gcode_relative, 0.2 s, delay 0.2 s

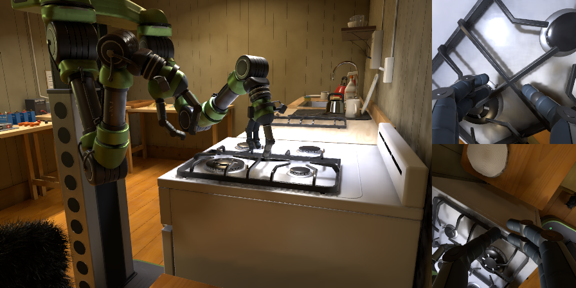R 499 -318 1074, 31 9 -94, -81 -49 -32, 8, tips 0 -13 145, 12 12 146, -12 12 146. L 610 -69 981, -9 16 -98, 68 -71 -17, 48, tips 0 35 146, 12 -30 146, -12 -29 147. Base. Camera 843 -952 1205, -38 90 -22, 92 38 -3

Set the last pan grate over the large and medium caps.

T1 G91 G1 X0.0 Y0.0 Z0.0 A0.0 B0.0 C0.0 S8.7
T2 G91 G1 X0.0 Y0.0 Z0.0 A0.0 B0.0 C0.0 S43.4
